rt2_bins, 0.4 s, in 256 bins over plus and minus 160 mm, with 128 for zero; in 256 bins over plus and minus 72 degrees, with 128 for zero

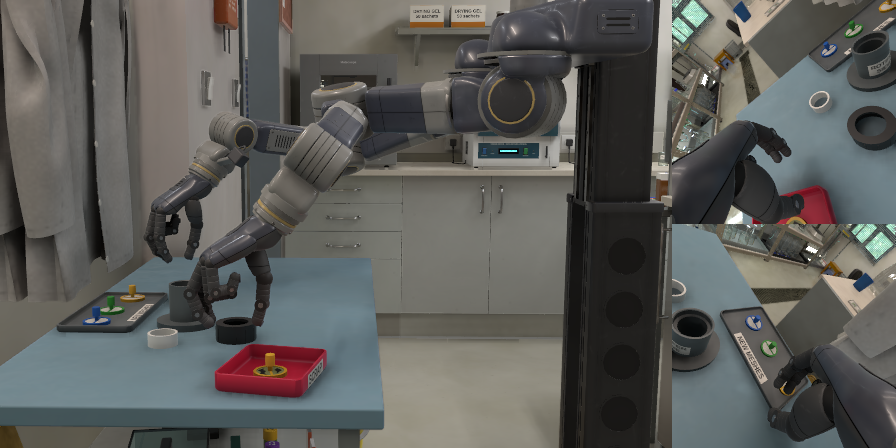R 627 -22 89, 0 0 -100, 88 48 -1, 24, tips 15 28 125, 24 66 126, 7 66 125, -10 40 66, -22 39 59. L 477 329 68, 0 0 -100, -100 0 0, 48, tips 15 -16 125, 24 -79 126, 7 -79 125, -10 -41 66, -21 -39 60. Base. Camera 321 1344 331, 2 -99 -14, -100 -2 0

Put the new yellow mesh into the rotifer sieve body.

0 180 124 110 128 128 122 192 128 128 128 128 128 128 128 128 128 128 128 128 128 128 128 186 80 122 128 128 123 114 128 128 128 128 128 128 128 128 128 128 128 128 128 128 128 128 128 128
